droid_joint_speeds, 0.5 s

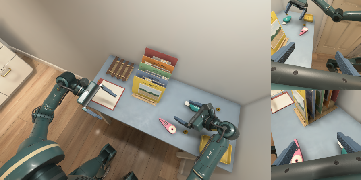R joints 67 5 -17 48 -113 95 -67, 635 -50 902, 6 76 -65, 100 -4 4, 110. L joints 10 48 20 124 -67 84 -36, 369 224 970, 26 -89 -38, -96 -28 -1, 110. Torso joints 264. Base. Camera 316 8 1567, 31 27 -91, 70 -72 2

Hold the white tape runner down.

[0.00, 0.00, 0.00, 0.00, 0.00, 0.00, 0.00, 0.00, 0.00, 0.00, 0.00, 0.00, 0.00, 0.00, 0.00, 0.00, 0.000, 0.072, -0.129, 0.139]
